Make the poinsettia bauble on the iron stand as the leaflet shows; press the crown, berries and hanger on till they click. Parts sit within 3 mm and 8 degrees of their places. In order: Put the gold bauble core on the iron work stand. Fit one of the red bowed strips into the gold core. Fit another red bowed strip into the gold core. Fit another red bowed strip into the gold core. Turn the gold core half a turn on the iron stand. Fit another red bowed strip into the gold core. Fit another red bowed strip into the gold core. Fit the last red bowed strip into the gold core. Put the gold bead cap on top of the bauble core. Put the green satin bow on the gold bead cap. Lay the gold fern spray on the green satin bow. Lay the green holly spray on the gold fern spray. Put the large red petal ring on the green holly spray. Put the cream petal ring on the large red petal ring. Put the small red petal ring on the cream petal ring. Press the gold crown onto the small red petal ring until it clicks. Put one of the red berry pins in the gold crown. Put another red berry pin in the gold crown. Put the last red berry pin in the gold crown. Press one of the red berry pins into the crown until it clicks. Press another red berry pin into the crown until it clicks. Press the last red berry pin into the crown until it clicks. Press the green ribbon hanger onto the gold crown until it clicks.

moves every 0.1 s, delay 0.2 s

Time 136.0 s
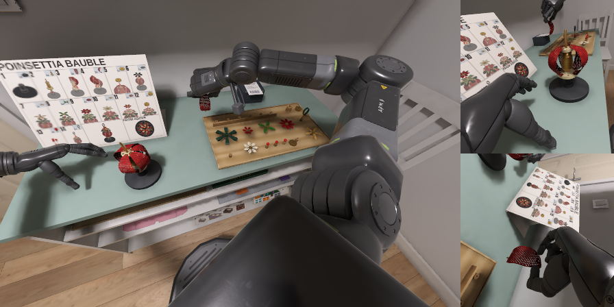C553 R479582375492576565401500487012t517527607i518565608m507544568r490541561l479540555e585543337 L395613314554584499454529416096t515512623i521394624m504394625r487393622l472396602e391587229 E457549

R463475461499516501500e440462513
R462475461499516500500e434461508
R462477461500516500500e429463501
R461478461500517500500e427465494
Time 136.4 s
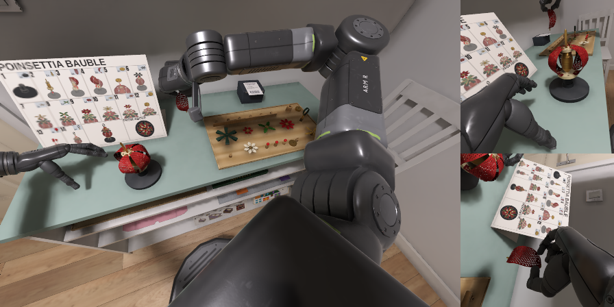C553 R464572360506576564401500510012t517527607i518565608m507544568r490541561l479540555e564530344 L395613314554584499453529416096t515512623i521394624m504394625r487393622l472396602e391587229 E457549

R462480461500516500500e428468486
R462481460500516500500e429472480
R461484459500516501500t501502499i500497499e430478474
R461488459500516501500e431485469
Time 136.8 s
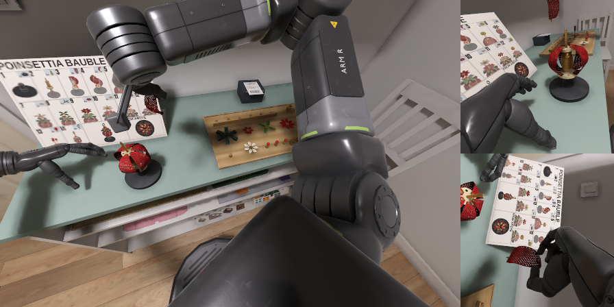C553 R449563344521576561406500533012t517527607i518565608m507544568r490541561l479540555e535515342 L395613314554584499454529416096t515512623i521394624m504394625r487393622l472396602e392587229 E457549

R460492459500516500500e434490464
R460497460500516500500e437497461
R461505461500515501500e439505459
R464515463500515501500e442520464
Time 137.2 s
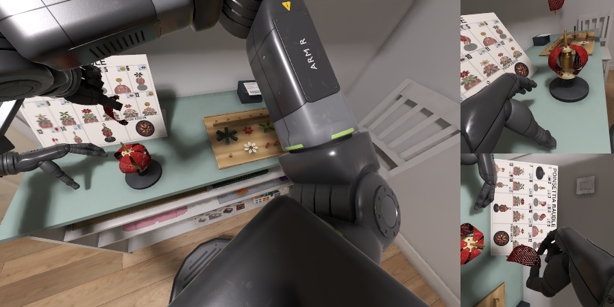C553 R435559329533577555415499552012t518527607i518565608m507544568r490541561l479540555e507508330 L395613314554584499454529416096t515512623i521394624m504394625r487393622l472396602e392587229 E457549

R468526467500515501500e444538470
R475539474500514501500e453547477
R482546483500512501500e465548484
R492551491500508501500e477548494
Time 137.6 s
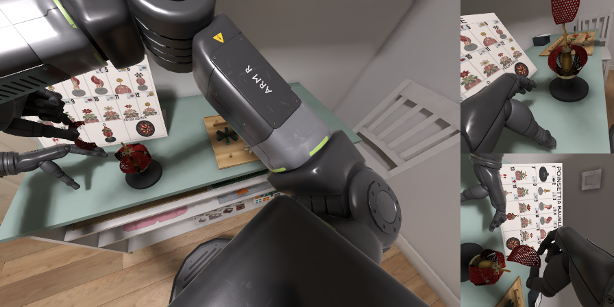C553 R419565314544577546428499570012t518527607i518565608m507544568r490541561l479540555e483516316 L395613315554584499454529416096t515512623i521394624m504394625r487393622l472396602e392587229 E457549

R501551497e488545504
R512539506e500536515
R520526513e510522522
R522513516
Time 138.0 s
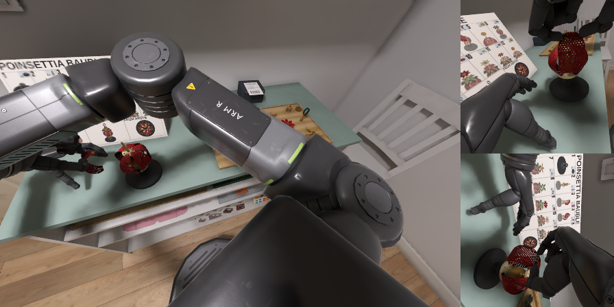C553 R415588309549577540438499578012t518527607i518565608m507544568r490541561l479540555e473535312 L395613315554584499454529416096t515512623i521394624m504394625r487393622l472396602e392587229 E457549

R520507514
R516502510
R512501508
R507500505
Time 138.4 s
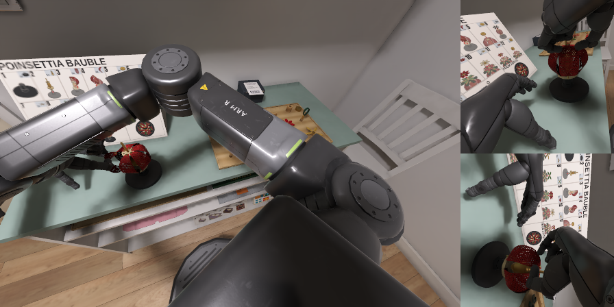C553 R423594315548578541437498578012t518527607i518565608m507544568r490541561l479540555e477541321 L395613314554584499454529416096t515512623i521394624m504394625r487393622l472396602e392587229 E457549

hold
R502499500
hold
R502499500500500499500
hold
R501498500501500498500
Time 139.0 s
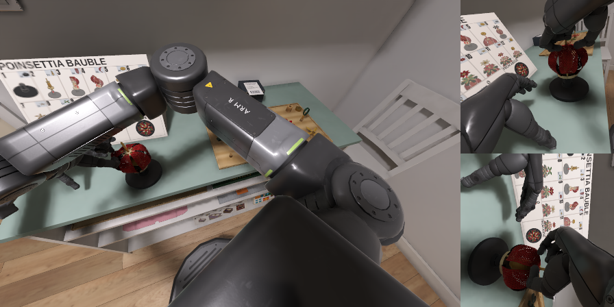C553 R425594316548578541437498578012t518527607i518565608m507544568r490541561l479540555e480541324 L395613314554584499454529416096t515512623i521394624m504394625r487393622l472396602e392587229 E457549

R501498500501499496500
R502498500501499494500
R502499500501499495500
R502499500501499497500
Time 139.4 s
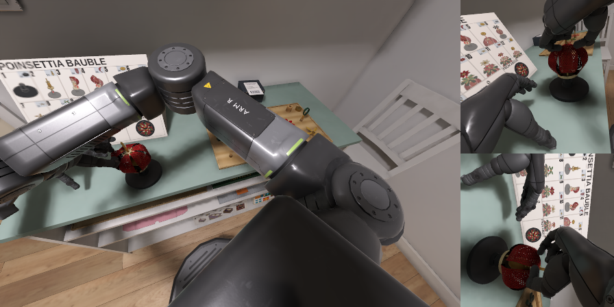C553 R425594316551575541437500578012t518527607i518565608m507544568r490541561l479540555e479541323 L395613314554584499454529416096t515512623i521394624m504394625r487393622l472396602e392587229 E457549

Rt499501499i501496498
hold
hold
hold
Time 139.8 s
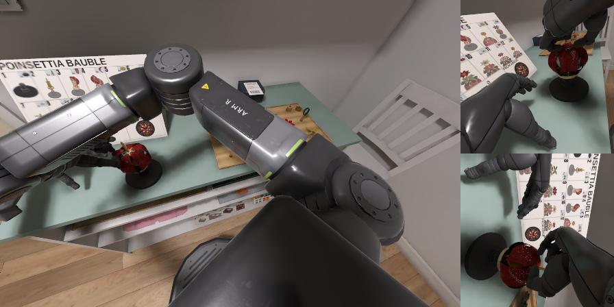C553 R426594317554572543436503577012t518527607i518565608m507544568r490541561l479540555e478540322 L395613314554584499454529416096t515512623i521394624m504394625r487393622l472396602e392587229 E457549

hold
R502499501
R503499501
hold
hold
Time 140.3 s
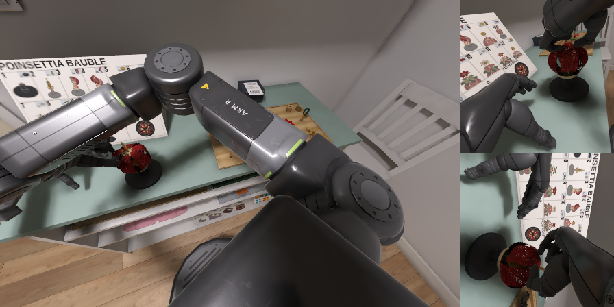C553 R426594317554572543436503577012t517527607i518565608m507544568r490541561l479540555e478540322 L395613314554584499454529416096t515512623i521394624m504394625r487393622l472396602e392587229 E457549

hold
R501499499
R500499499501500501500
hold
R501499499
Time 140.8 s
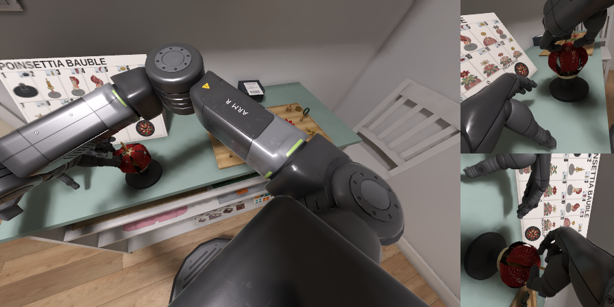C553 R426594317554572543436502577012t517527607i518565608m507544568r490541561l479540555e479540322 L395613314554584499454529416096t515512623i521394624m504394625r487393622l472396602e392587229 E457549

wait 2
R501500500
R501500500501500501500
R501500500
R502501500
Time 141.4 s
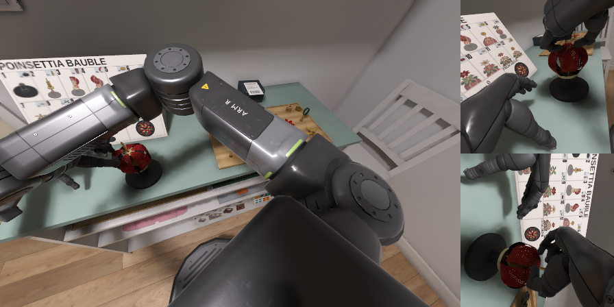C553 R426594317554572543436501577012t517527607i518565608m507544568r490541561l479540555e478541322 L395613314554584499454529416096t515512623i521394624m504394625r487393622l472396602e392587229 E457549

R502503500
R501504500
R501505500
R501504500500500500500
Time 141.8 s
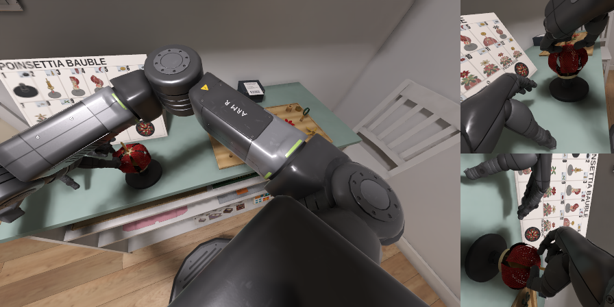C553 R426595317553572544436500577012t517527607i518565608m507544568r490541561l479540555e478541322 L395613314554584499454529416096t515512623i521394624m504394625r487393622l472396602e392587229 E457549

R502502500
hold
hold
R501499500
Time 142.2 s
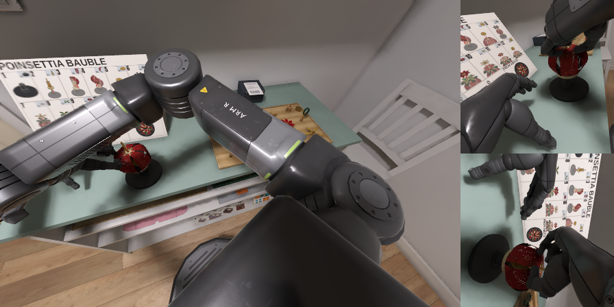C553 R426597317553572544436500577012t517527607i518565608m507544568r490541561l479540555e478542322 L395613314554584499454529416096t515512623i521394624m504394625r487393622l472396602e392587229 E457549

Rt500501500i500497499
Rt500501500i500499500
Rt500499500i500501500
Rt500498500i500502500
Rt500497500i500503500
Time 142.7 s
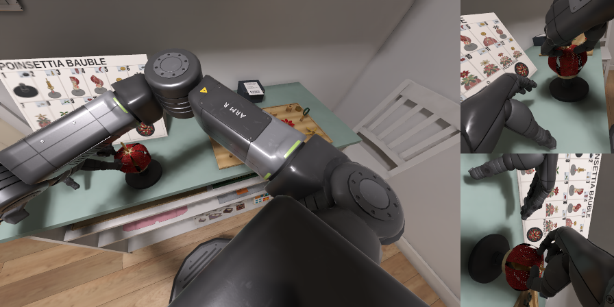C553 R426597317553572544436500577012t517527607i518565608m507544568r490541561l479540555e478543322 L395613314554584499454529416096t515512623i521394624m504394625r487393622l472396602e392587229 E457549

Rt500497500i500504500
Rt499497500i499504500m500500503r500500502l500500502
Rm500500504r500499503l500499503
Rm500500504
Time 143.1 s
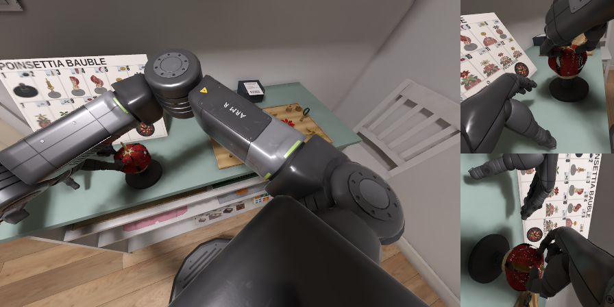C553 R426597317553572544436500577017t517524607i518569608m507544569r490541561l479540555e478543322 L395613314554584499454529416096t515512623i521394624m504394625r487393622l472396602e392587229 E457549

Rm499500503r500500502
Rr500500502l500500501
R500496498m500500501l500500501
R498493495
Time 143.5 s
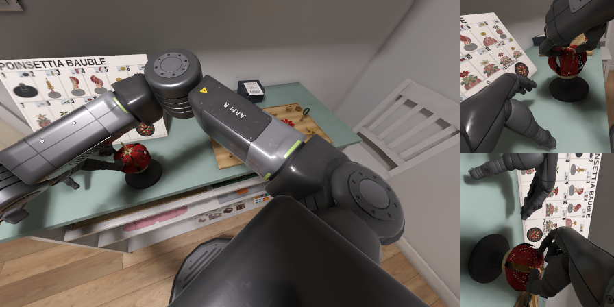C553 R426597317553572544436500577020t516522607i517571608m506544573r491540565l479539558e478543322 L395613314554584499454529416096t515512623i521394624m504394625r487393622l472396602e392587229 E457549

R495489493
R494485492e494489490
R493479494e496483490
R494474499e500482494
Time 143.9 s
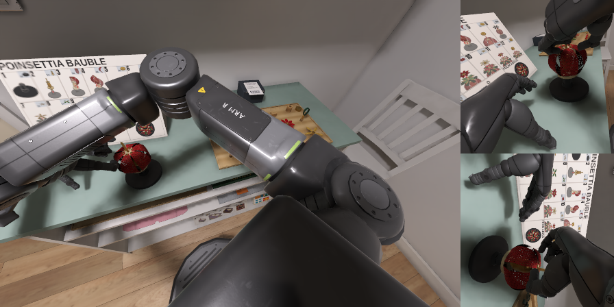C553 R424594315553572544436500577020t516522607i517571608m506544574r491540566l479539559e477542320 L395613314554584499454529416096t515512623i521394624m504394625r487393622l472396602e392587229 E457549

R499472514497497503500e511483509
R506474530496495505500e526477523
R520478541495494506500e541466531 Le500498502
R533485539494493506500e552466534
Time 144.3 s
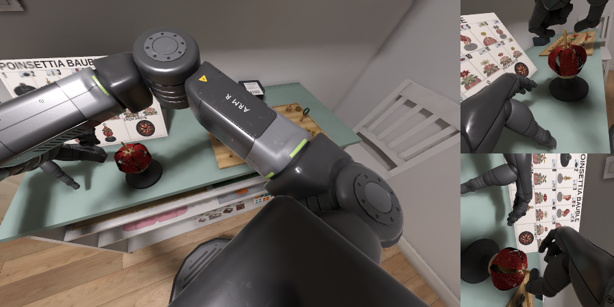C553 R422585315552573544435501576020t516522607i517571608m506544574r491540566l479539559e477535319 L395613315554584499454529416096t515512623i521394624m504394625r487393622l472396602e392587229 E457549

R543490534494494506500
R549495529494494505500
R551500525495494505500
R553502522495495505500e566504528
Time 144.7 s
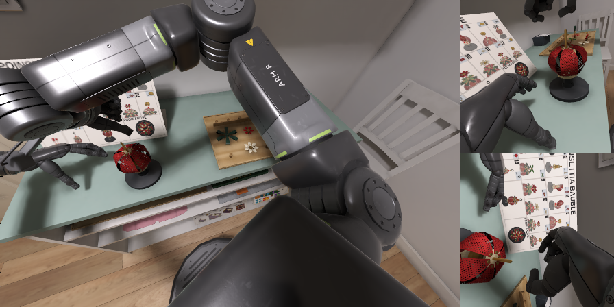C553 R435579332540581542427500569020t516522607i517571608m506544574r491540566l479539559e497523333 L395613314554584499454529416096t515512623i521394624m504394625r487393622l472396602e392587229 E457549

R554505519495495504500e567507522
R554506516495495503500e569511517
R554508515495495503500e572520513
R555508514495496504500
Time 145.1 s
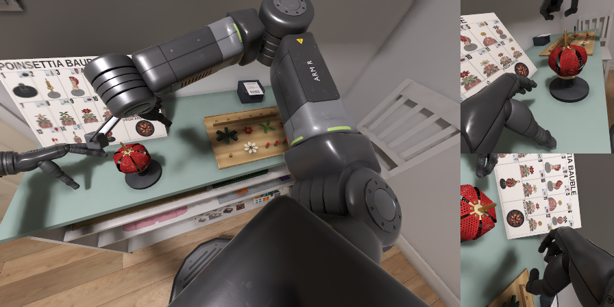C553 R456581341531587539422500562020t516522607i517571608m506544574r491540566l479539559e525524345 L395613314554584499454529416096t515512623i521394624m504394625r487393622l472396602e391587228 E457549

R554510513495496503500
R555510512495495503500
R554511511494495503500
R555511511494496503500
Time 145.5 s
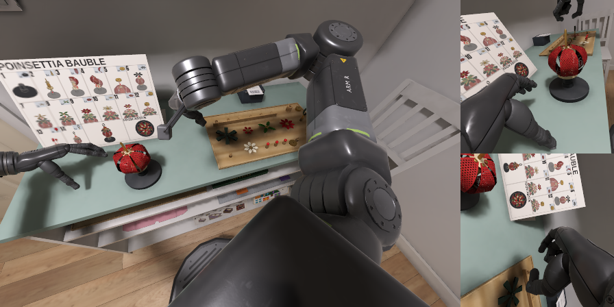C553 R478585347524591535418500557020t516522607i517571608m506544574r491540566l479539559e555533347 L395613314554584499454529416096t515512623i521394624m504394625r487393622l472396602e391587228 E457549

R554512510495496503500
R554513509495495503500
R554513508495495503500
R553513508495496503500e550533441
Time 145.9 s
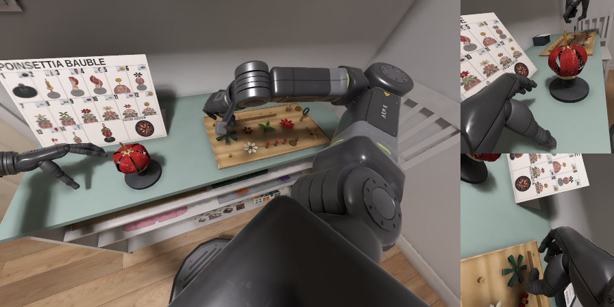C553 R500590351517594529414500551020t516522607i517571608m506544574r491540566l479539559e587547336 L395613314554584499454529416096t515512623i521394624m504394625r487393622l472396602e391587229 E457549

R553514508495496502500e540532441
R553514508495495502500
R554515508495495502500
R554516508494495502500
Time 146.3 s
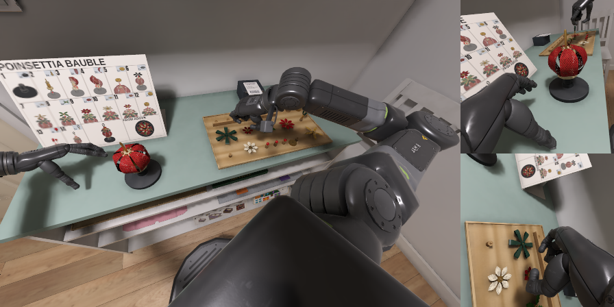C553 R521597355512597523411500545020t516522607i517571608m506544574r491540566l479539559e609561312 L395613315554584499454529416096t515512623i521394624m504394625r487393622l472396602e391587229 E457549

R553516508494495502500e511514460
R552517508494495502500e507514467
R551518507494494502500e504511475
R552519507494494502500e502508482
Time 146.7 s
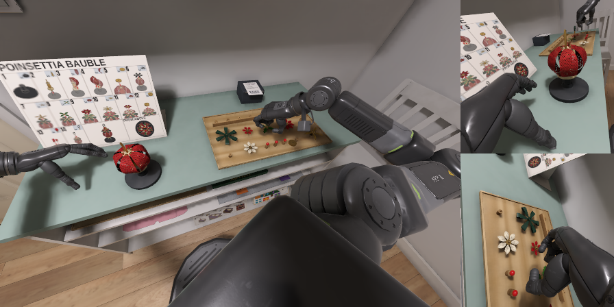C553 R544604358506599515408500539020t516522607i517571608m506544574r491540566l479539559e617567292 L395613315554584499453529416096t515512623i521394624m504394625r487393622l472396602e391586229 E457549

R551520508494494502500e500508490
R548521508494494502500
R542521508493494501500
R534521507494495501500
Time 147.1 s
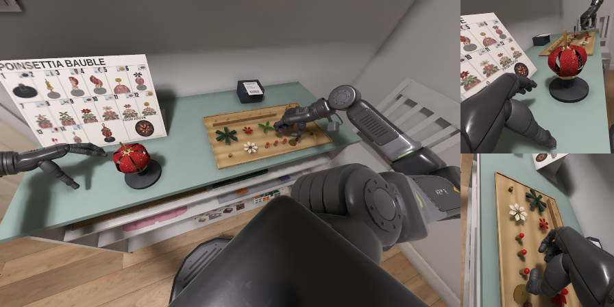C553 R565612361501600507405499531020t516522607i517571608m506544574r491540566l479539559e618572283 L394613315553585499454529416096t515512623i521394624m504394625r487393622l472396602e391587229 E457549

R519517505496497500500
R507513501
R500506500
hold
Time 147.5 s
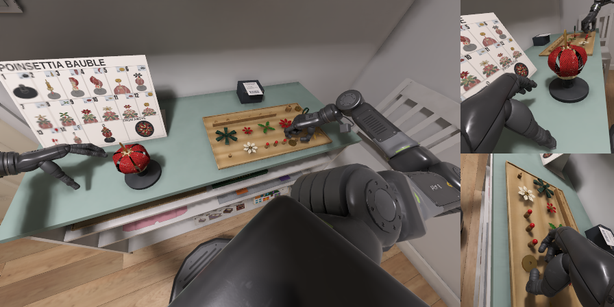C553 R576621363499600499403500525020t516522607i517571608m506544574r491540566l479539559e617572286 L394613315553585499453529416096t515512623i521394624m504394625r487393622l472396602e391587229 E457549

hold
R500499499
Rt500498499i500503499
R499502499t499494500i499507499
R498505499501500500500
R498508500t500496500
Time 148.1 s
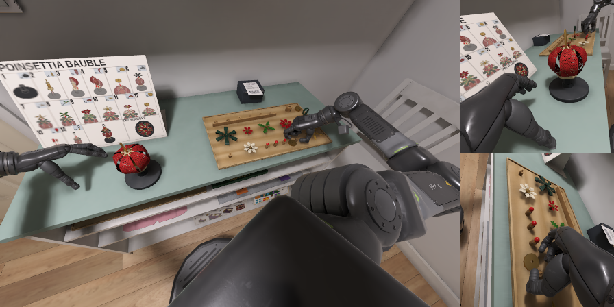C553 R577622363500600499403500525020t516522607i517571608m506544574r491540566l479539559e617572286 L394613315553584499454529416096t515512623i521394624m504394625r487393622l472396602e391587229 E457549

R499509500
R499508500
R499506499
Re499504500
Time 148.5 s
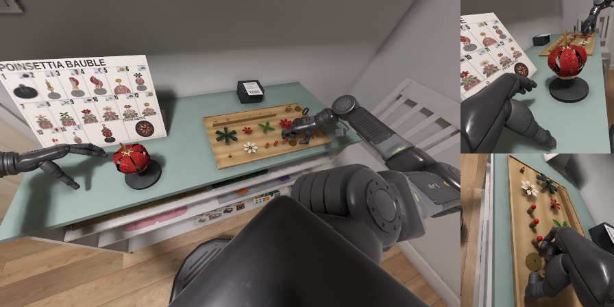C553 R576626364500600500403500525029t516517607i516578607m506544574r491540566l479539559e617573286 L394613315553585499454529416096t515512623i521394624m504394625r487393622l472396602e391587229 E457549

R500500499
hold
hold
hold
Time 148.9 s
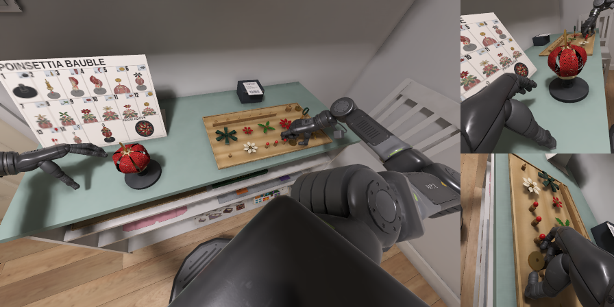C553 R576627363500600500403500525029t516517607i516578607m506544574r491540566l479539559e617574286 L395613314554584499454529416096t515512623i521394624m504394625r487393622l472396602e391587229 E457549

hold
R498499499
hold
R498498499
R499498499
hold
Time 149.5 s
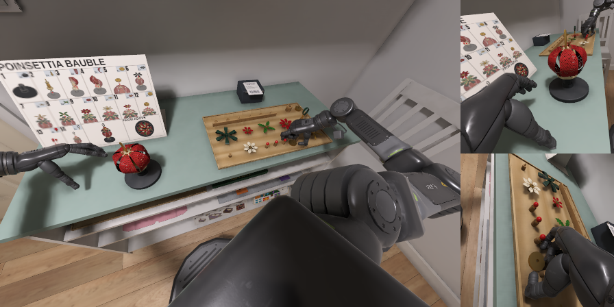C553 R576627363500600500403500525029t516517607i516578607m506544574r491540566l479539559e617574286 L395613314553585499454529416096t515512623i521394624m504394625r487393622l472396602e391586229 E457549

hold
Rt500505500i500495501
hold
Ri501495500
Rt501503500i501495500
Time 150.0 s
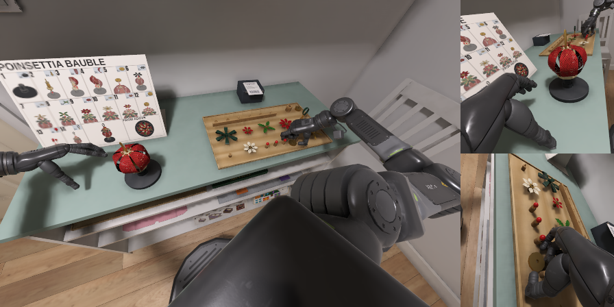C553 R576627363500600500403500525026t516519607i516575608m506544574r491540566l479539559e617574286 L395613314553584499454529416096t515512623i521394624m504394625r487393622l472396602e391586229 E457549

Ri501495500
Ri500495500
Rt500502500i500495500
Rt500500499i500499499
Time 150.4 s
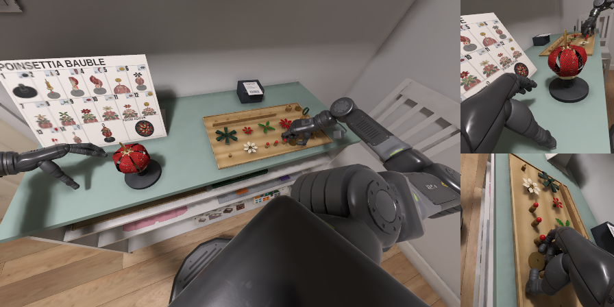C553 R576627363500600500403500525019t517523607i517569608m506544574r491540566l479539559e617574286 L395613314553584499454529416096t515512623i521394624m504394625r487393622l472396602e391586229 E457549

Rt500501499i501498499m500500498r499500498l500500498
Rt500503499i500497499m500500497r500500497
Rm500500497r500500497l500500497
R499498499m500500497r500501497
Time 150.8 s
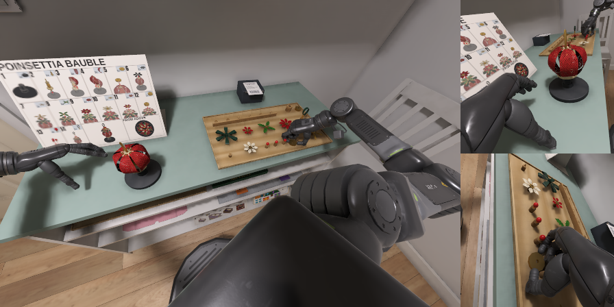C553 R576627363500600500403500525018t517522606i517568608m506544573r490540565l479539558e617574286 L395613314553584499454529416096t515512623i521394624m504394625r487393622l472396602e391586229 E457549

R499497499m500500497l500501498
R499496499
R500496499
R500495499
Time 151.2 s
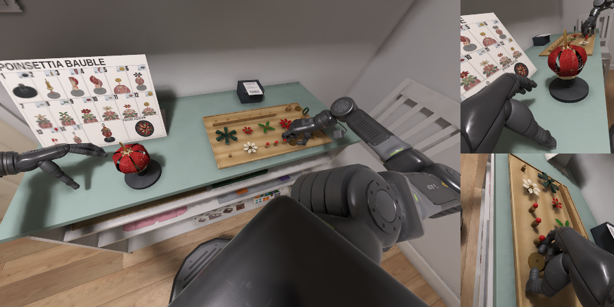C553 R576627363500600500403500525017t517524607i517568608m507544569r490541561l478540555e617574286 L395613314553584499454529416096t515512623i521394624m504394625r487393622l472396602e391587229 E457549

R500494500
R499493500
R499492499
R499490499
